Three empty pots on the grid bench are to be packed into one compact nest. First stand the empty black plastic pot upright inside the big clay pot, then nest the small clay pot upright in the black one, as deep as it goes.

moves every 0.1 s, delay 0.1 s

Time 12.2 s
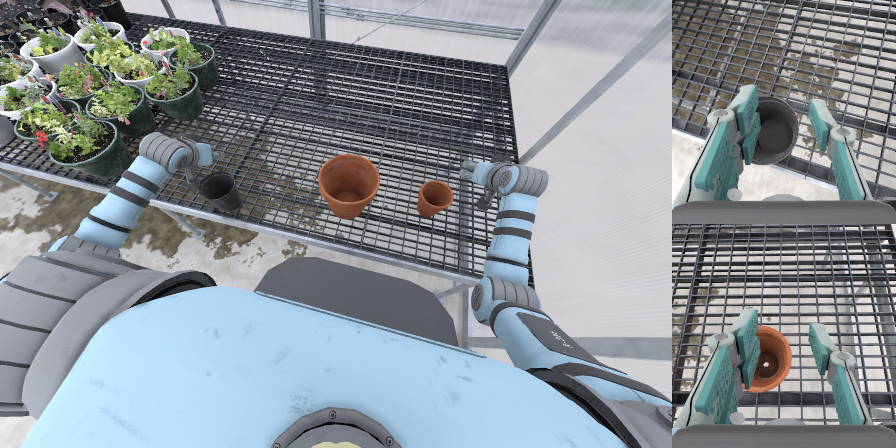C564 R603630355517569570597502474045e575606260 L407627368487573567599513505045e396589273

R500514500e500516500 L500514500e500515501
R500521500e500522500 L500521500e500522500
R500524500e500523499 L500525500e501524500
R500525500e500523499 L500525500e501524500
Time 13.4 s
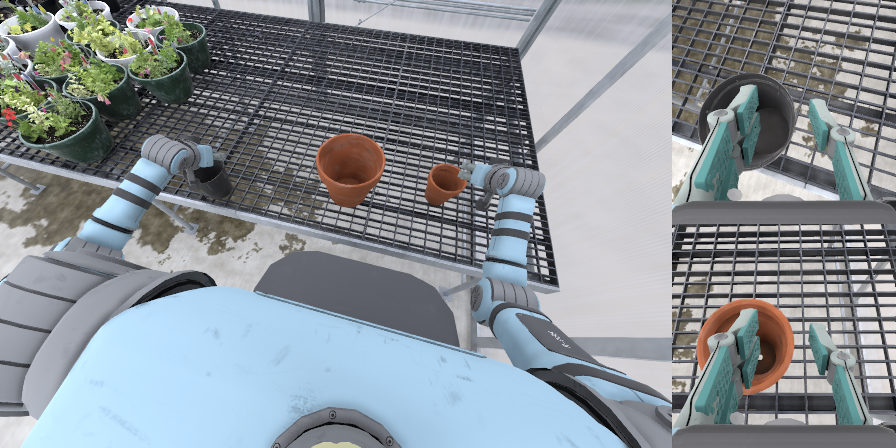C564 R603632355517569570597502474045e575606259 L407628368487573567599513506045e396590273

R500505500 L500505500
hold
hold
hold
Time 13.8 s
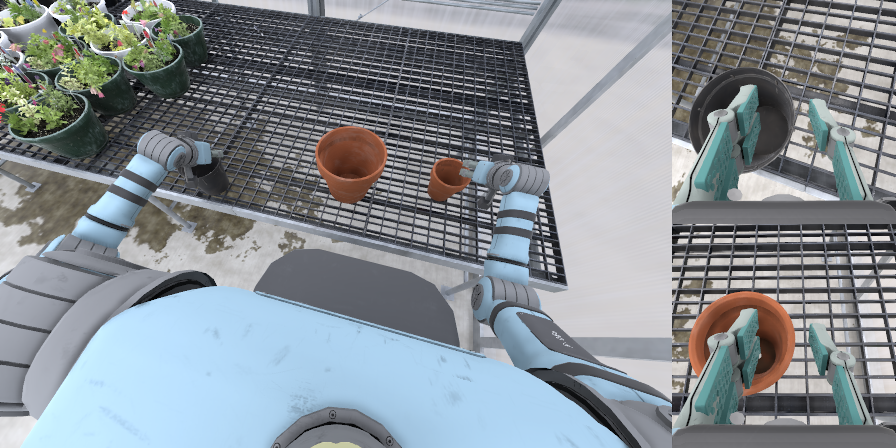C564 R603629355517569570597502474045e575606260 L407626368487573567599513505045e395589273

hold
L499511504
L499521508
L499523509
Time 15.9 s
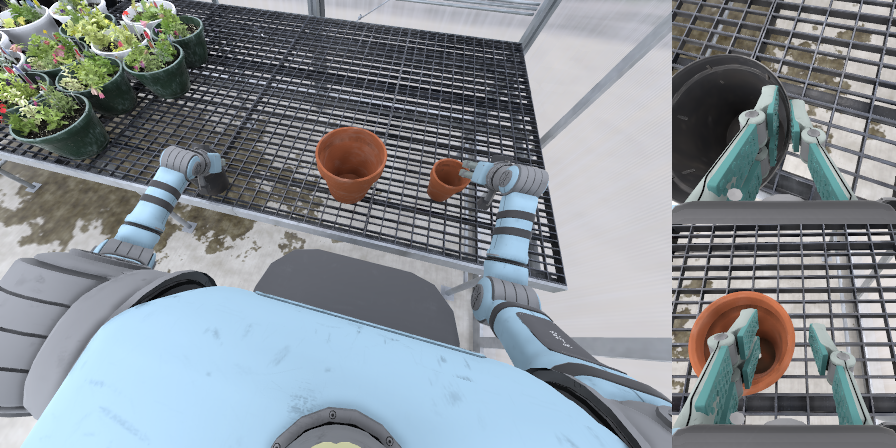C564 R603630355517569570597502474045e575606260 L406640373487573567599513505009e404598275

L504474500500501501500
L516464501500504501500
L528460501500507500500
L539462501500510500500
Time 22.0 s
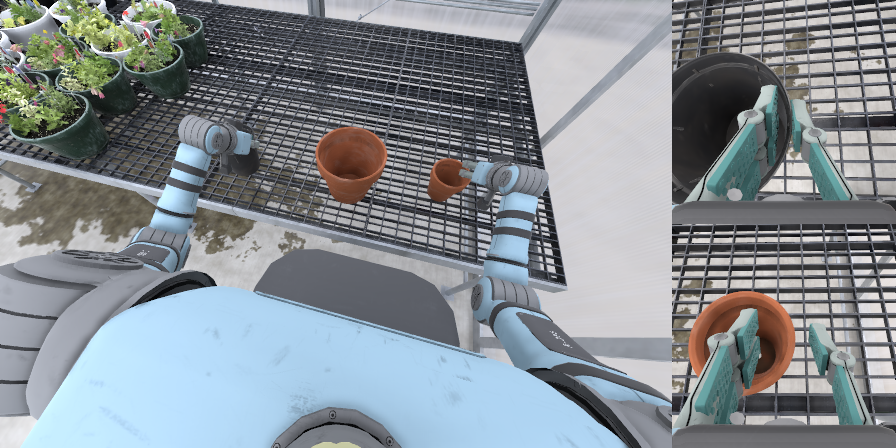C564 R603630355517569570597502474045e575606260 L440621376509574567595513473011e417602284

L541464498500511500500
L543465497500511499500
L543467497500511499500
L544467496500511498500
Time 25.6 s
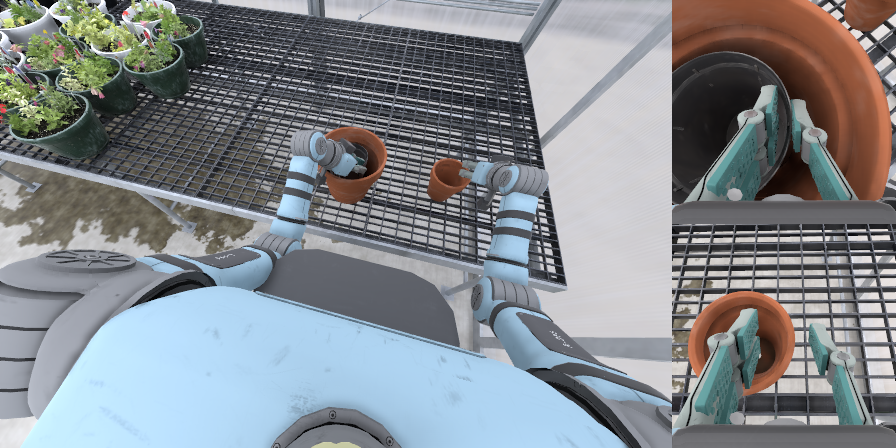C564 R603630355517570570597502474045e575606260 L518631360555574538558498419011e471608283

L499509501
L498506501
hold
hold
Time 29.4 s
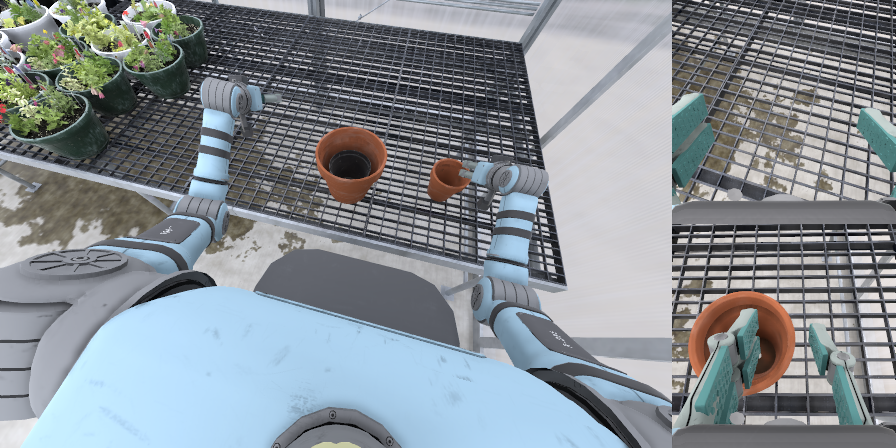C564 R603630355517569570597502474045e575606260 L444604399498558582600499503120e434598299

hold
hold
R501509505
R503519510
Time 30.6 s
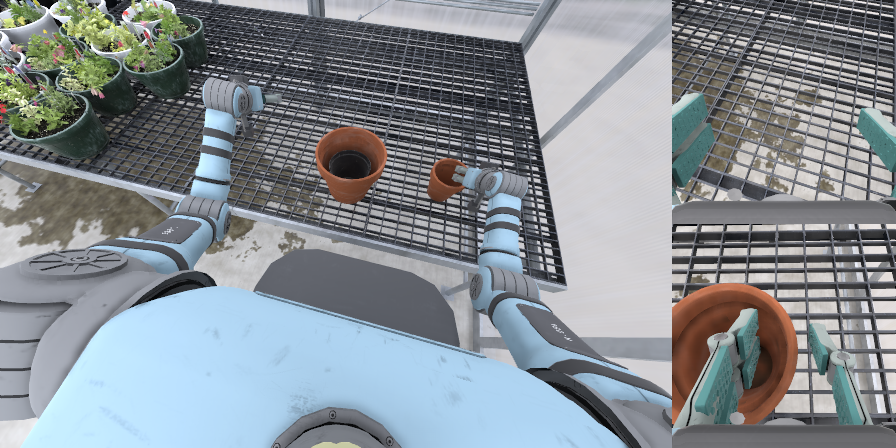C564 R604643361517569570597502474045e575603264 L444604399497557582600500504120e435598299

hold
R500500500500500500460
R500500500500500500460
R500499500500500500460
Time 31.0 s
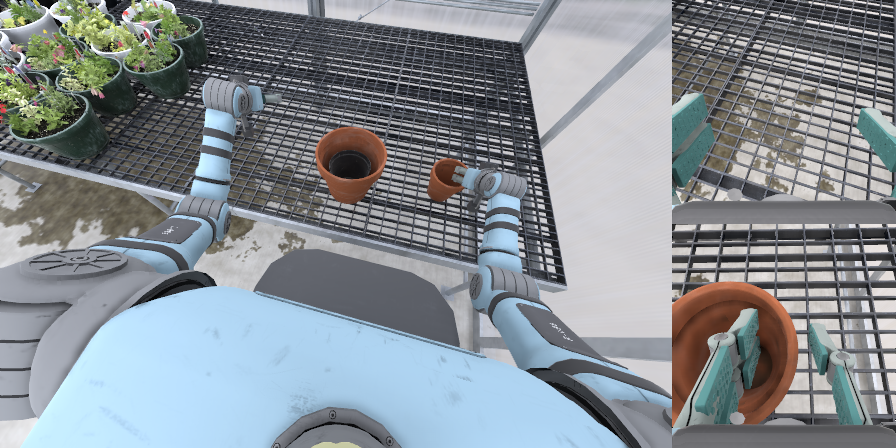C564 R604643361517570570597502474041e574603264 L444604399497557582600500504120e435598299

R500499500500500500466
R500500500
hold
hold
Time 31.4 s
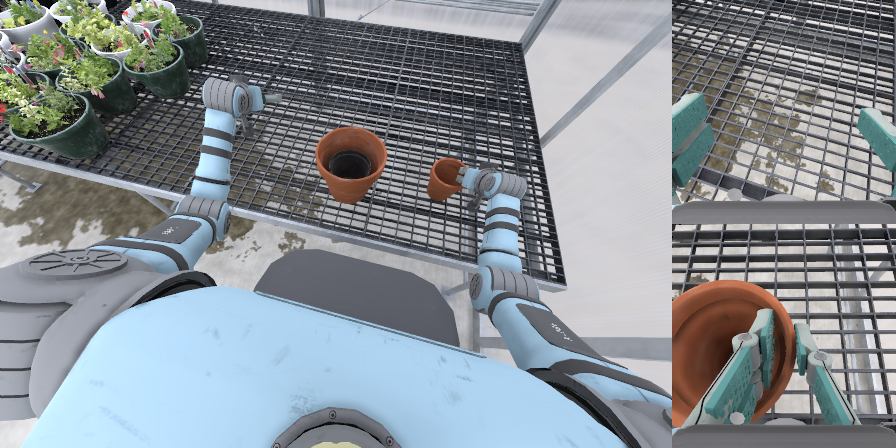C564 R604643361517569570597502474017e574603264 L444604399497557582600500504120e435598300

hold
R500488500
R498475501
R491462504501497501500
R483455506502494501500
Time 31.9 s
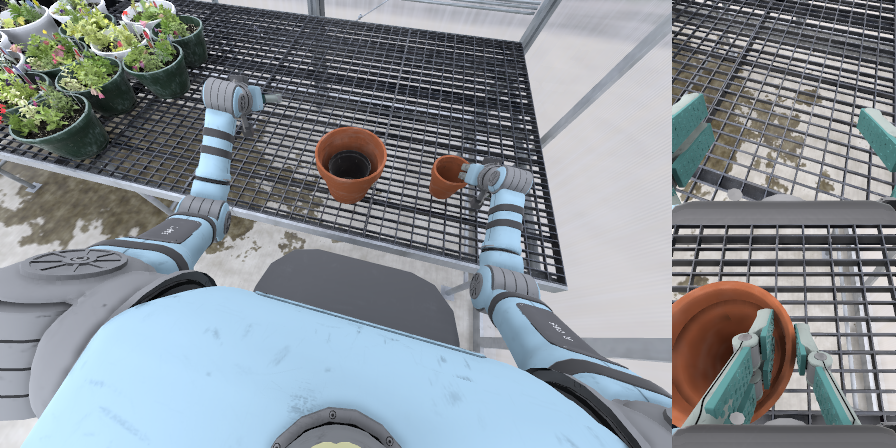C564 R603637361517571569597501475017e574603264 L444604399497558582600500504120e435598299

R475452509502492501500
R469454511502490501500
R466457512502488501500
R464457513502487501500
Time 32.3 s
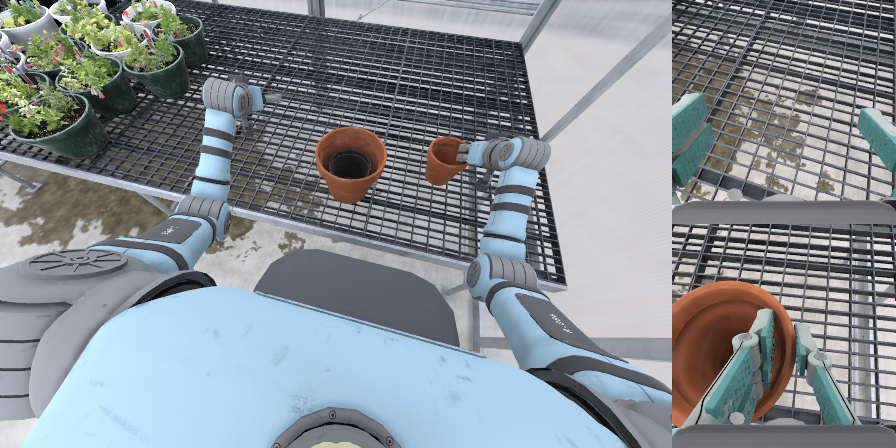C564 R593619364508570571599501488017e573600269 L444604399497558582600500504120e435598299

R462458513502486501500
R461460512502486502500
R459459510501486502500
R457462510501486502500
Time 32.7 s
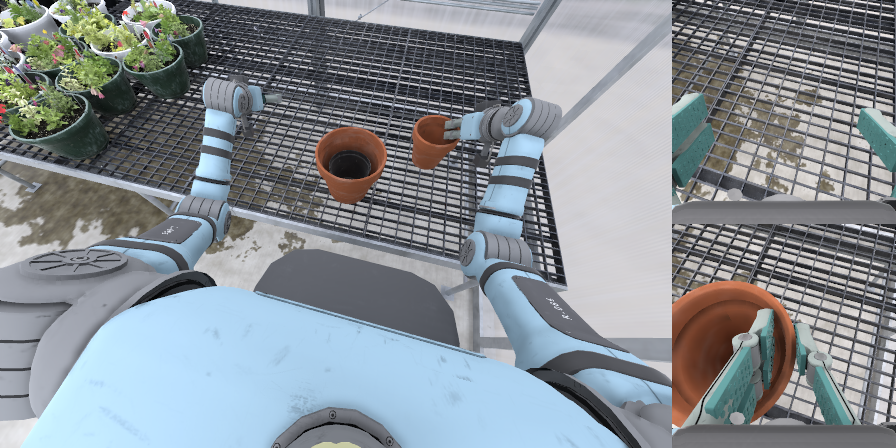C564 R577604370493570571600501508017e568593277 L444604399497558582600500504120e435598299

R454468511502485501500
R451474510502484501500
R449481508501483502500
R446486508500483502500
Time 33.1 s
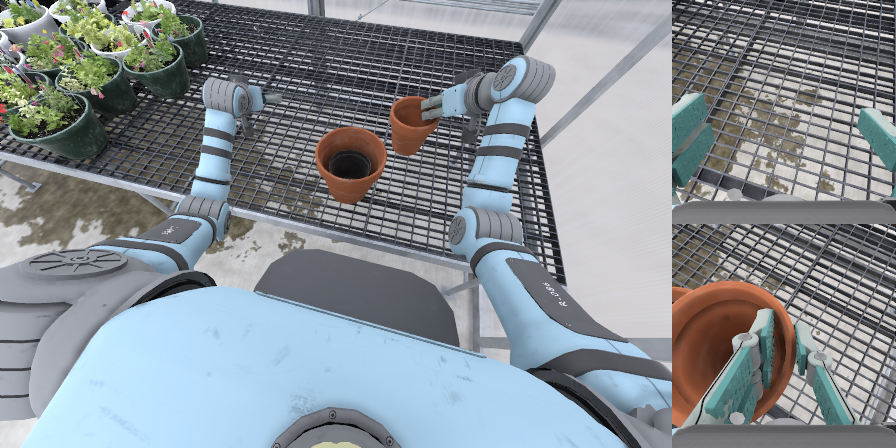C564 R558593374478570568595500530017e561585284 L444604399497558582600500504120e435598299

R447493507500484502500
R446496506500483502500
R448499504500483502500
R450500504500484502500
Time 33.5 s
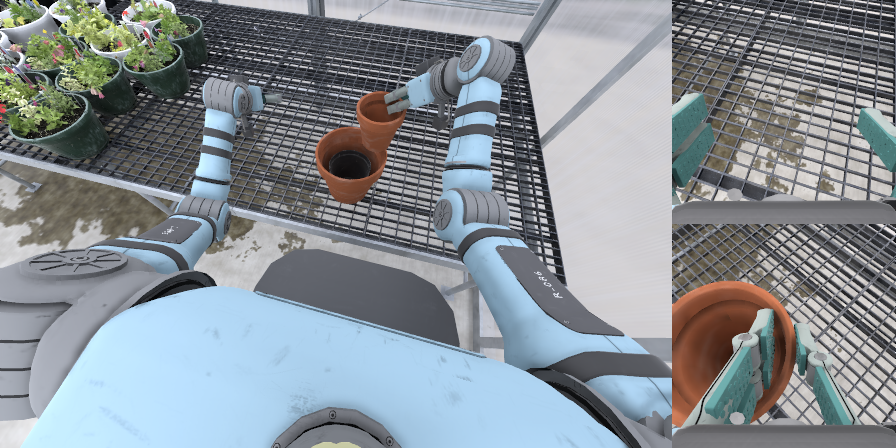C564 R536592378462570560585501552017e553578289 L444604399497558582600500504120e435598299

R457500503500487502500
R466500501500489502500
R481499499
hold
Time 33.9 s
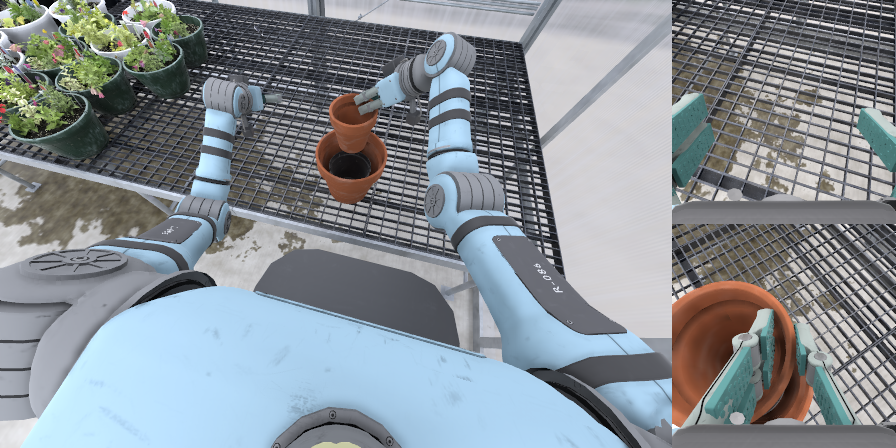C564 R519593380452570553575501566017e547571291 L444604399497558582600500504120e435598299

R501496498
hold
R501497498499500501500
hold
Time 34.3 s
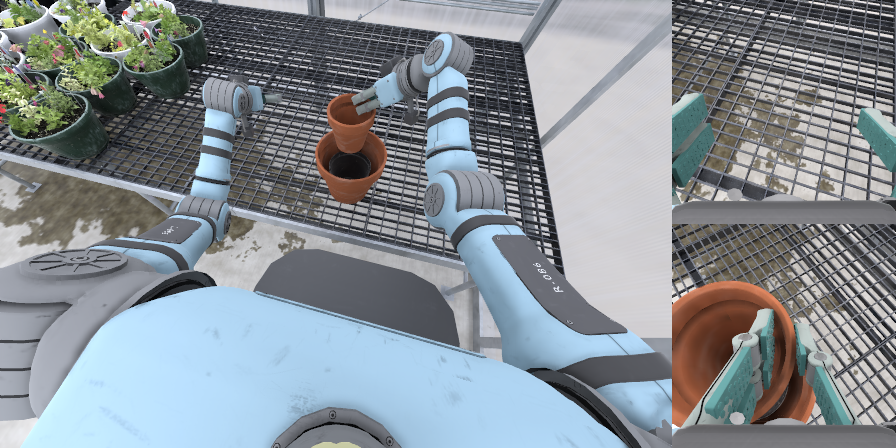C564 R519593380451569553575501567017e546570292 L444604399497558582600500504120e435598299

R501505496498500502500
R502520491497500502500
R503532489497500502500
R503537490497500501500
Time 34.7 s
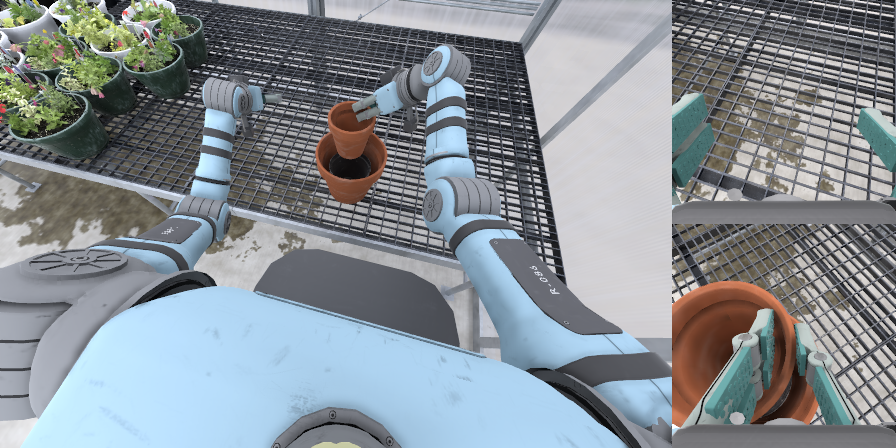C564 R519597379451570552574503567017e547573291 L444604399497558582600500504120e435598299

R502536493497500501500
R501534495
R501530497
R501527497
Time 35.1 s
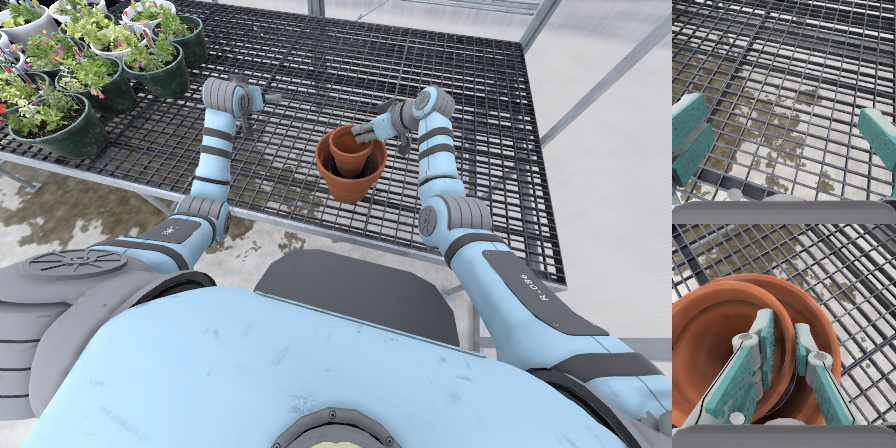C564 R520616376450571550575505566017e547580287 L444604399497558582600500504120e435598299

R501523498
R501519498
R501515498
R500512498
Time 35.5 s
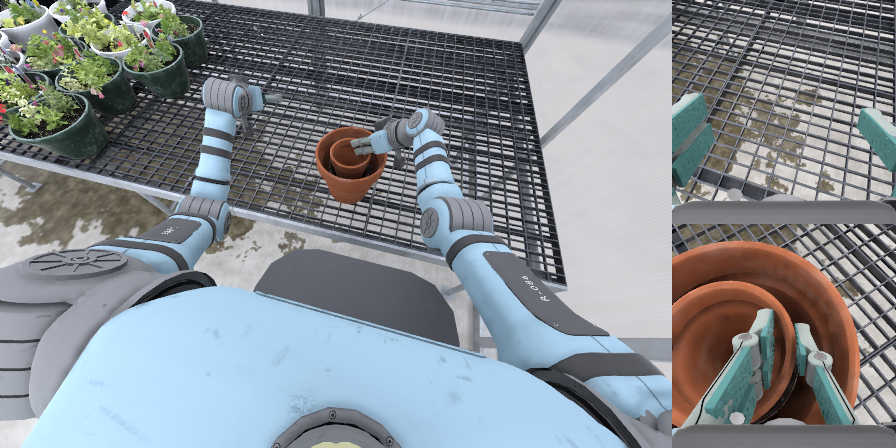C564 R520627376451571550575505566017e548581287 L444604399497558582600500504120e435598299

R500509498
R501505498
R501501498
R500499498
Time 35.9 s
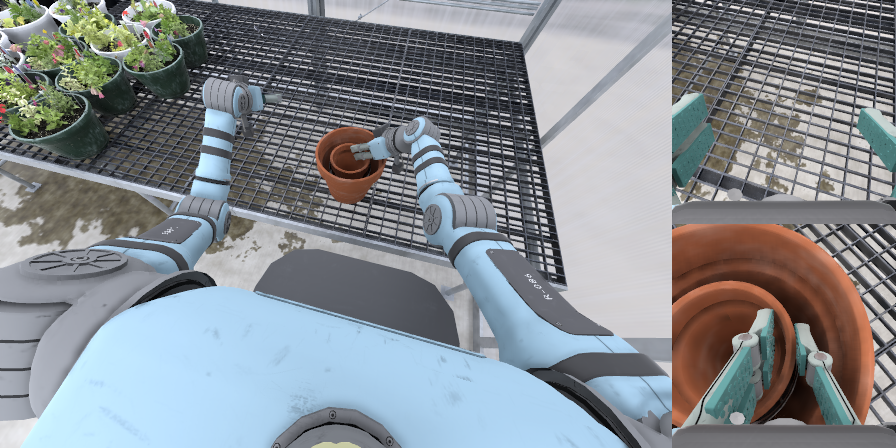C564 R520631376451571550575505566017e549580288 L444604399497558582600500504120e435598299

hold
hold
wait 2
R500496498
hold
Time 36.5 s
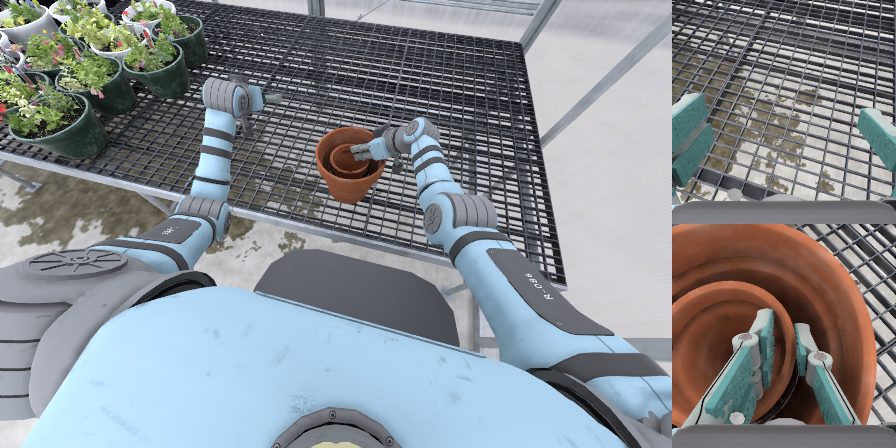C564 R520631376451571550575505566017e549579288 L444604399497558582600500504120e435598299

R500497498
hold
hold
R500499499500500500510
hold
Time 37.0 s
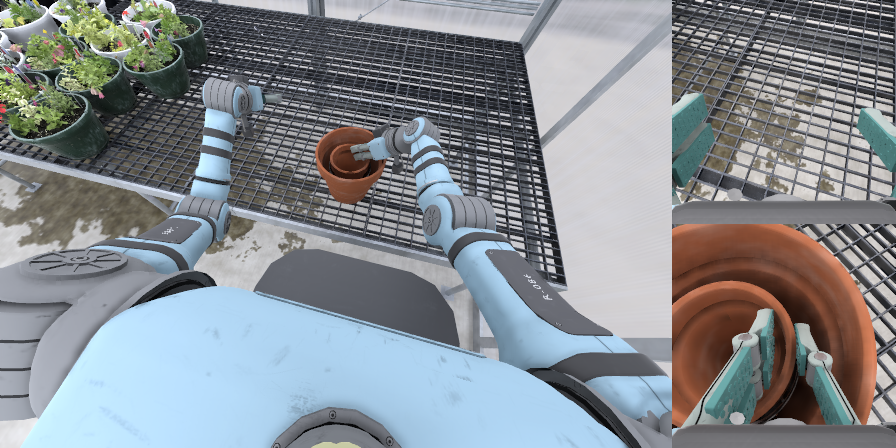C564 R520631376451571550575505566017e549580288 L444604399497558582600500504120e435598299

hold
hold
R501495498
R503484497 L500500500
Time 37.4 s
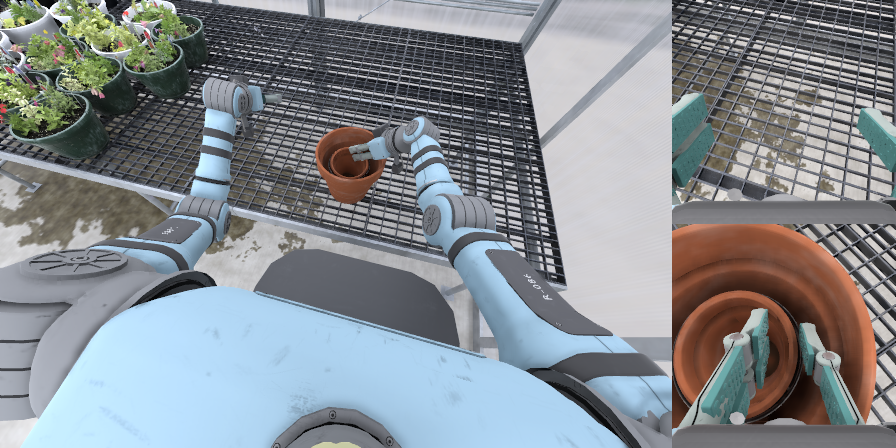C564 R520631376451571550575505566028e549580288 L444604399497557582600500504120e435598300

R506472494
R510461490
R515457487500501500540
R523456487501504500540
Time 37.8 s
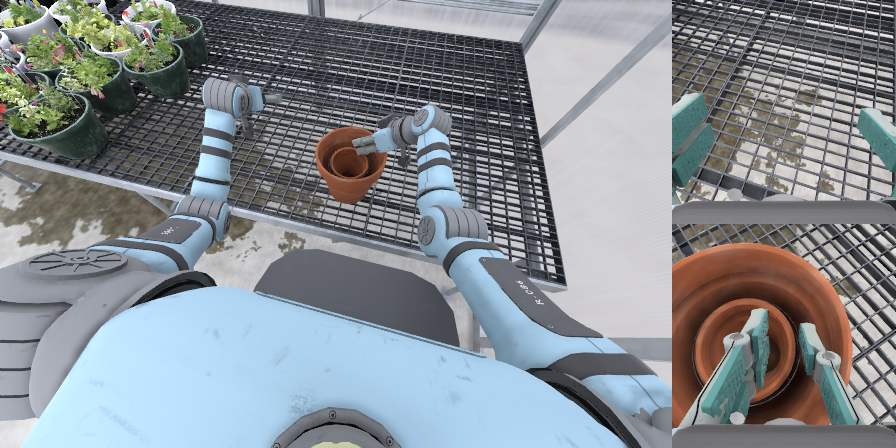C564 R522620374451571550575505566027e548585285 L444604399497558582600500504120e435598299

R532462492504510501540
R542470499507517501540
R548477504508522501540
R548482506509524502537
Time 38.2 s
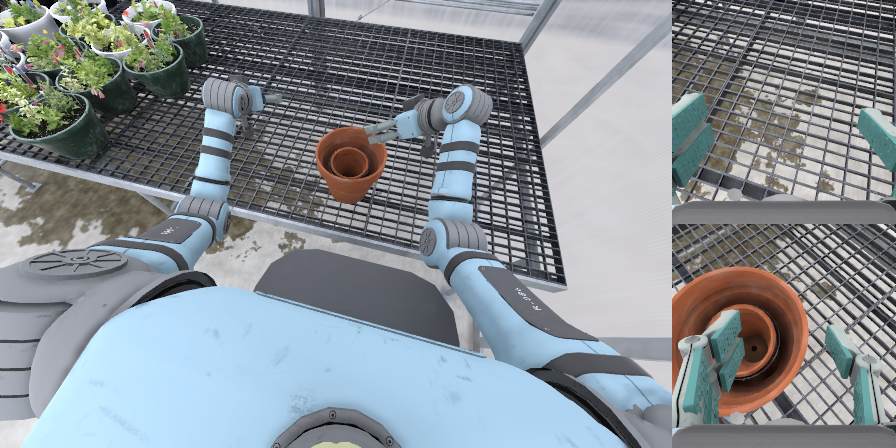C564 R535603370459567561584502555083e550590281 L444604399497557582600500504120e435598299

R541486505508521502500
R533488503506517502500
R521492502504511501500
R510497501
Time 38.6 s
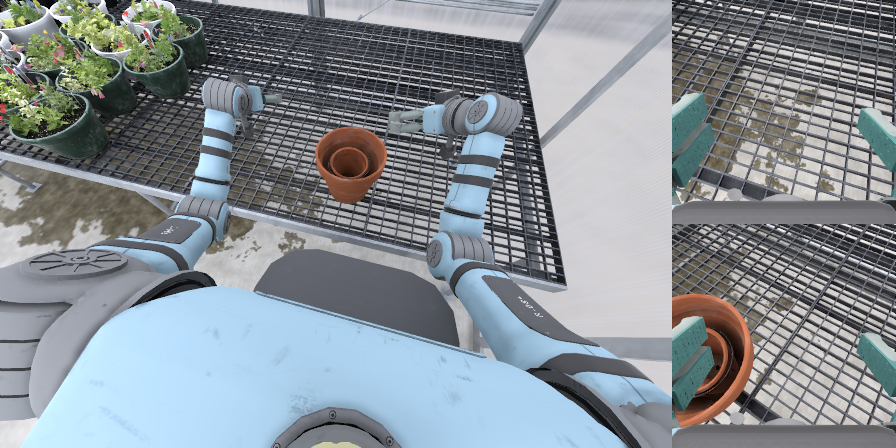C564 R552597372477559577596500528120e554595278 L444604399497557582600500504120e435598299

hold
hold
hold
hold
hold
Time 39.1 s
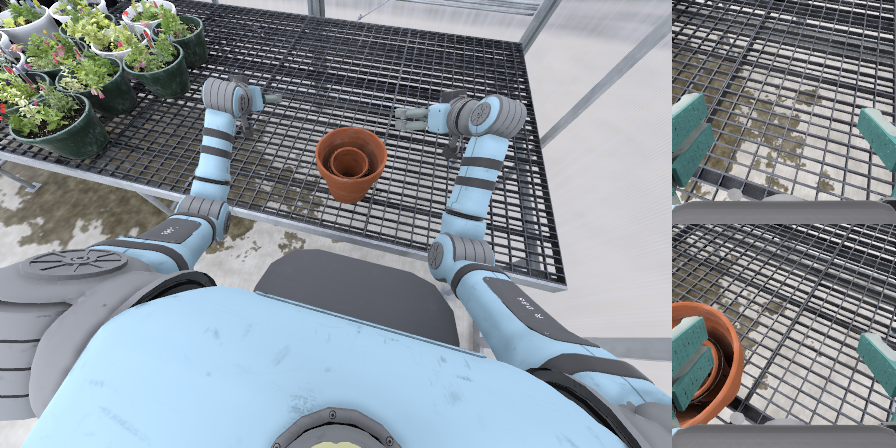C564 R555596372481558579597500524120e555595277 L444604399497557582600500504120e435598299

R500501500
hold
hold
R501500500
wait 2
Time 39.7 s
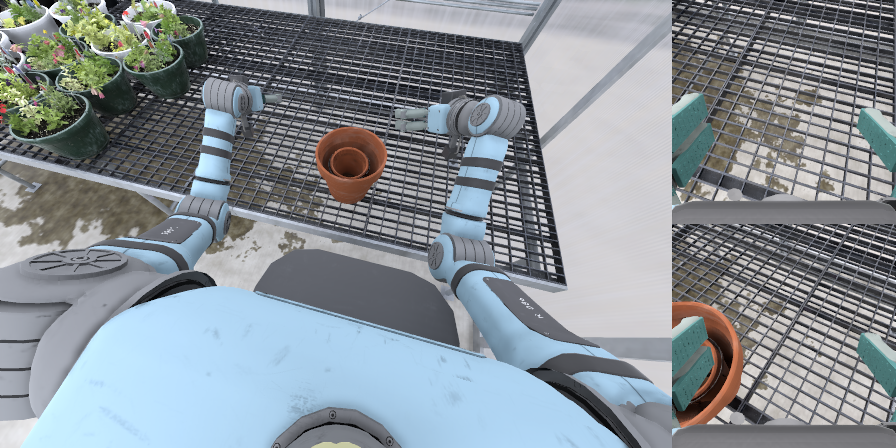C564 R555596372481558579597500524120e555595277 L444604399497557582600500504120e435598299

hold
hold
hold
hold
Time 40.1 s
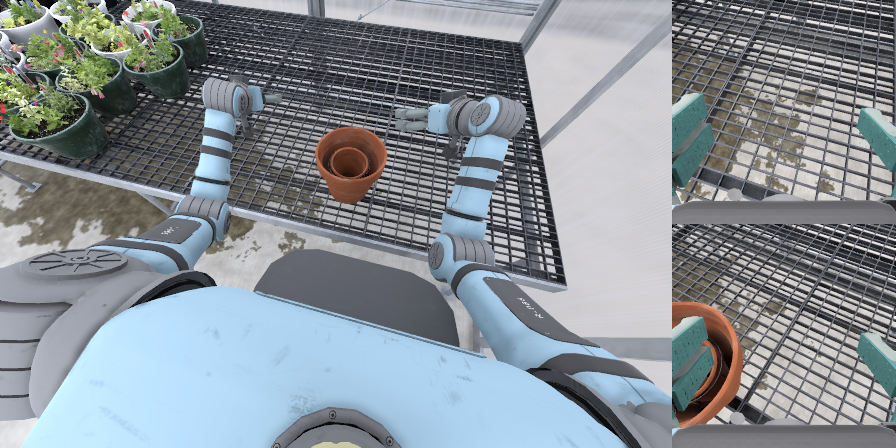C564 R555596372481558579597500524120e555595277 L444604399497557582600500504120e435598299

hold
hold
hold
hold
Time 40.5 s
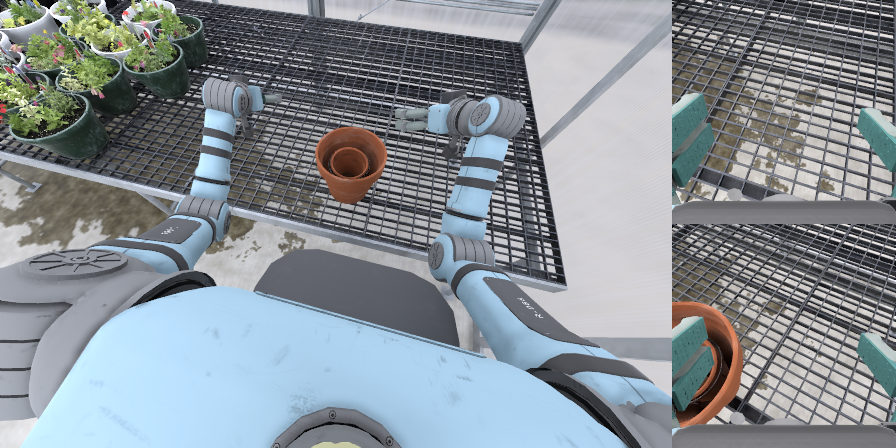C564 R555596372481558579597500524120e555595277 L444604399497557582600500504120e435598299

done
